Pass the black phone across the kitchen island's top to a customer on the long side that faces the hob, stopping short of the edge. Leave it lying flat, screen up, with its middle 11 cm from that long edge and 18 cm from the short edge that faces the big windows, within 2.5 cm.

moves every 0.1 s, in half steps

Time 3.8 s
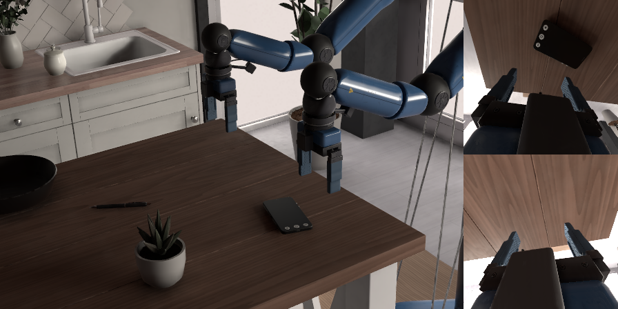C524 R485694718500600500450500586094e550659757 L539692625500600500450500586094e604659664

R500500500500500500460
R505500490498498501460 L503500497
R511502474495496504460 L508498488500498500500
R521508449493492509500 L519500471500494500500
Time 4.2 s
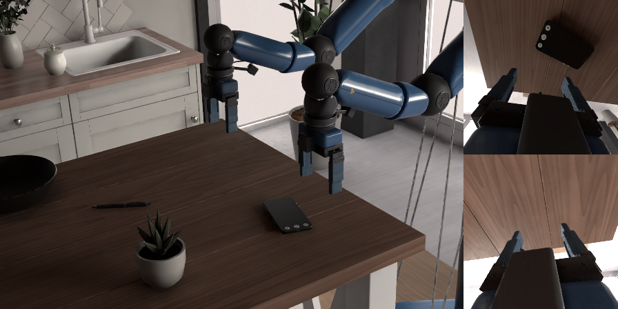C524 R486694714498600498448501585073e552660756 L540692624500600500449500586094e605659663

R530512424488488513460 L530500456500490500500
R535512409486486514460 L541502441500486500500
R538512404484484515460 L549500432500484500500
R537512402484484515500 L547500434500484500500
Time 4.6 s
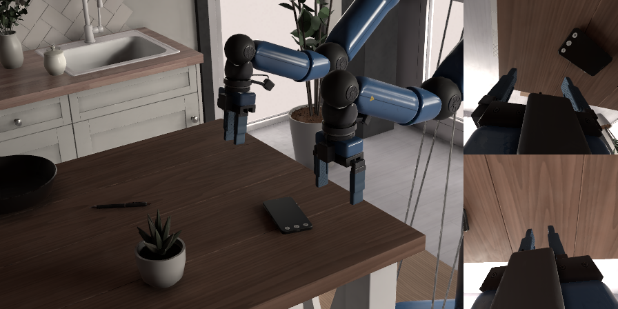C524 R494697694488598486438503579023e559664751 L549692610500600500440500580094e609659657

R538514404484486515500 L543498445500486500500
R537514406484486515500 L533496459500490500500
R535512407484484515500 L522496474498494501500
R537512406484484515500 L512498487498496501500
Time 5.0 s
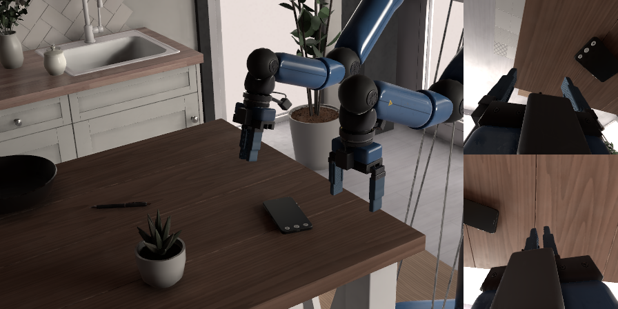C524 R502700673480594474429505571014e566666745 L555692602500600500434500576094e613659652

R538512406484484515500
R538512406482484515500
R537512406482484515500
R538512406485486517500
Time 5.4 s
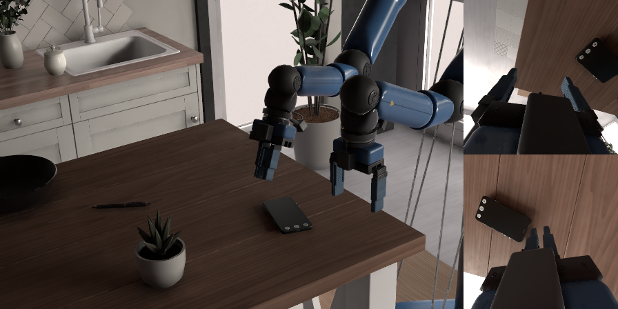C524 R510703652473587460421504561014e572666740 L556692602500600500434500575094e613659652

R538510404485486517500
R537510406484484515500
R534510412484484515500
R528508429487488511500
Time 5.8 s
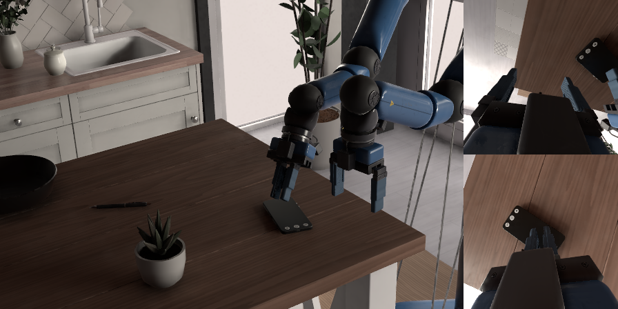C524 R517706634469580449415501552014e577662733 L556692602500600500434500575094e613659652

R520504452492492507500
R510502475495496504500
R503500492
hold
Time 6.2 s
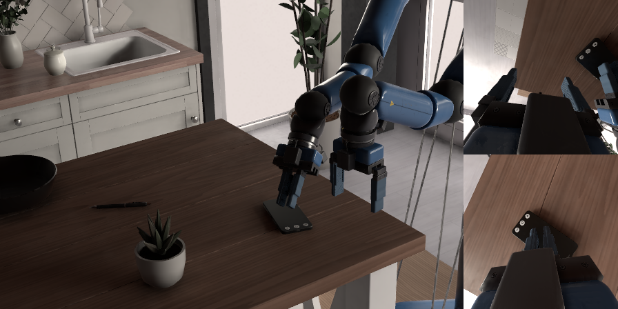C524 R520707627468577444413500549014e578659730 L556692602500600500434500575094e613659652

hold
hold
R499506498
R501514497
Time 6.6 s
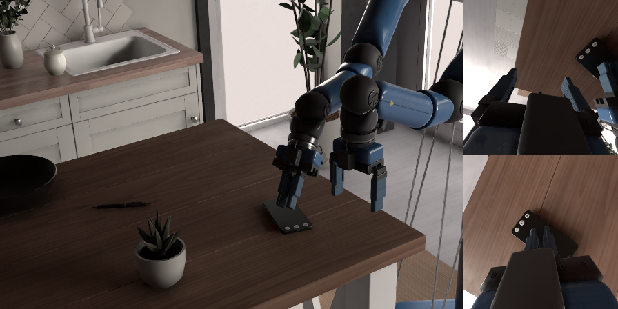C524 R520708627469577444413500549014e578659729 L556692602500600500434500575094e613659652

R501520497
R500524500
R493514509
R488510524500502500500
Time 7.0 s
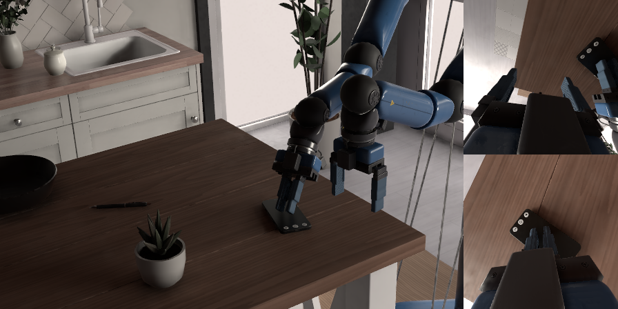C524 R519710628468576444413500549014e578659729 L556692602500600500434500575094e613659652

R476510544502506499500
R463510564502510499500
R451510579502514499500
R447510589502516499500
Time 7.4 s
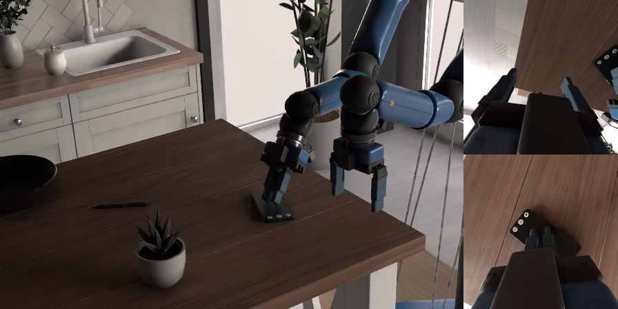C524 R511710641463576446417500556014e577668738 L556692602500600500434500575094e613659652

R446510594502516499500
R446510594502516499500
R446510594503516497500
R444510593503516497500
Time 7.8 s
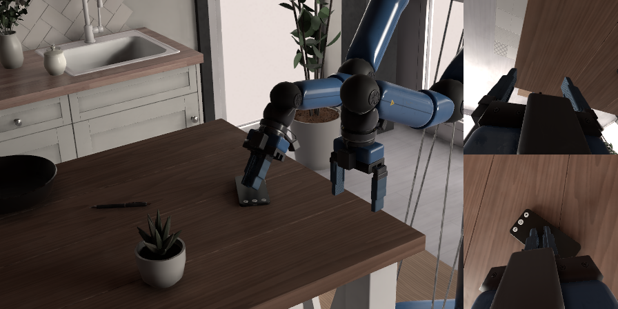C524 R499710661458576451424500566014e576675749 L556692602500600500434500575094e613659652

R444510593502518499500
R445510595502518499500
R445510595502518499500
R445510595502518499500
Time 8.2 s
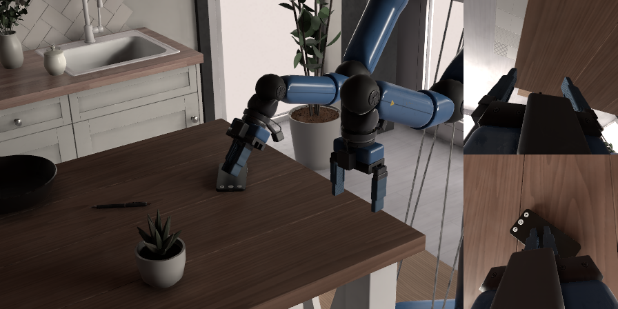C524 R487710681451576457434500575014e575680758 L556692602500600500434500575094e613659652

R446510594501518497500
R445510595501518497500
R445510595502518499500
R447510596504520499500
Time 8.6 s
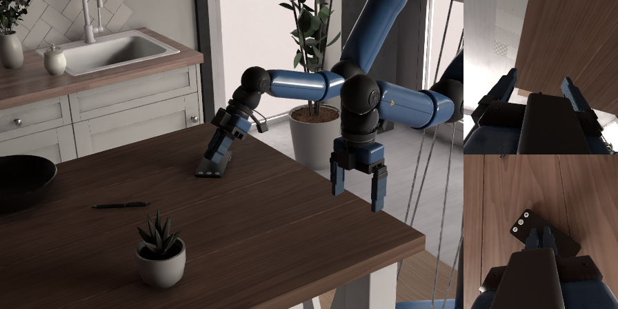C524 R475710701446576463444500583014e572682765 L556692602500600500434500575094e613659652

R447510596503520497500
R446510594501518497500
R448510591502518499500
R449510589502518499500
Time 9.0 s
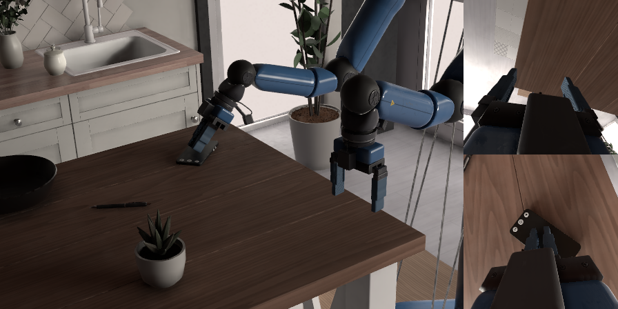C524 R464710720442576471456500590014e569682771 L556692602500600500434500575094e613659652

R455510578501516497500
R466510562501512497500
R478510543502508499500
R487510527502506499500
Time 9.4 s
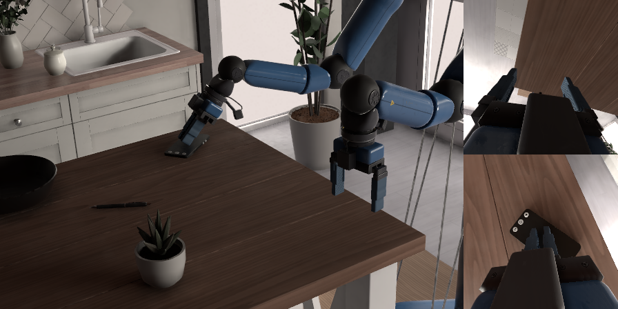C524 R458710731440576475462500593014e566681775 L556692602500600500434500575094e613659652

R493510516
hold
hold
hold
R501500502
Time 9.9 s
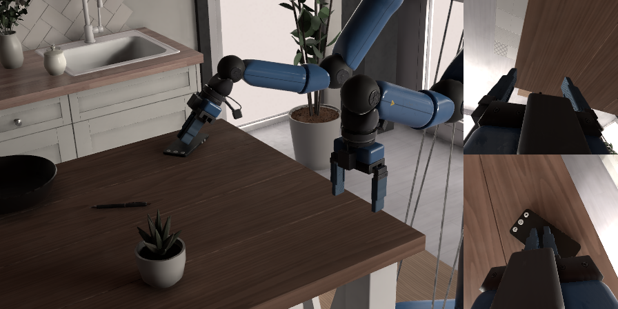C524 R457710733440576477464500593014e565681775 L556692602500600500434500575094e613659652

R503488501499500498540
R508462503499500498540
R518440508500500500540
R530430512500500500540
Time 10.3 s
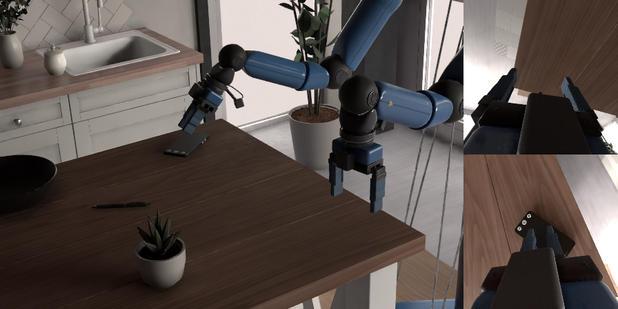C524 R459701734440577476463500593032e565681775 L555692602500600500434500575094e613659652

R538432515500500500540
R533448513500500500540
R523470508500500500540
R510488505
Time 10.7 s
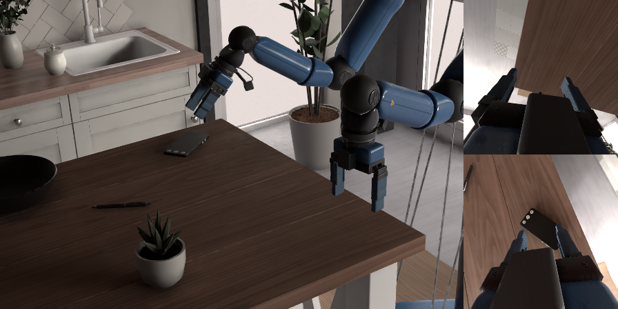C524 R466691736440576476463500593068e567682776 L556692602500600500434500575094e613659652

hold
hold
hold
R500498500
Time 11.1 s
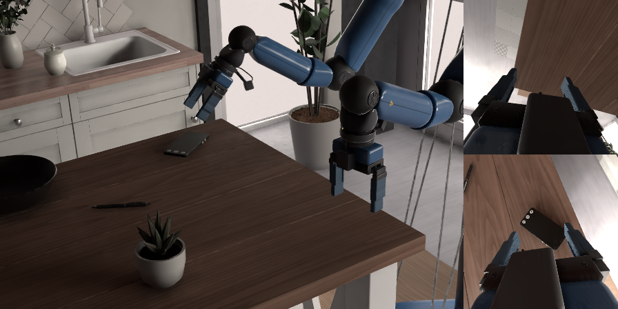C524 R466691736440576476463500593093e568682776 L556692602500600500434500575094e613659652

hold
hold
hold
hold
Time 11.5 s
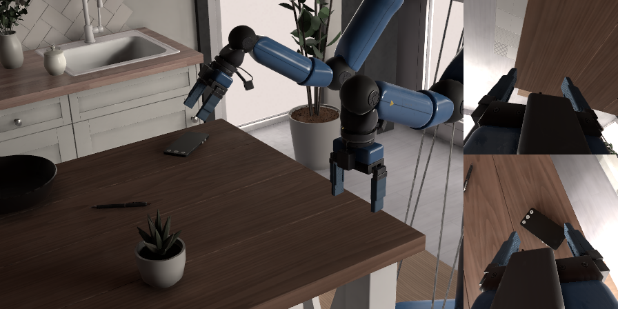C524 R466691736440576476463500593093e568682776 L556692602500600500434500575094e613659652

hold
hold
hold
hold
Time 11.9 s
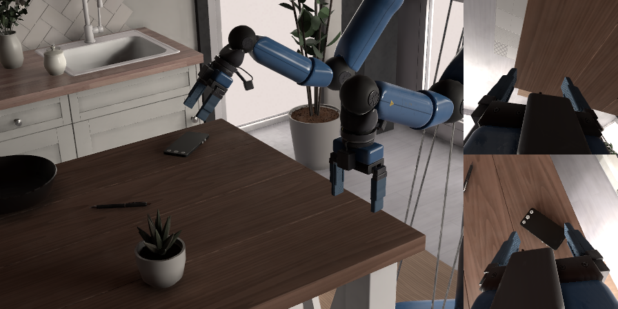C524 R466691736440576476463500593093e568682776 L556692602500600500434500575094e613659652

done
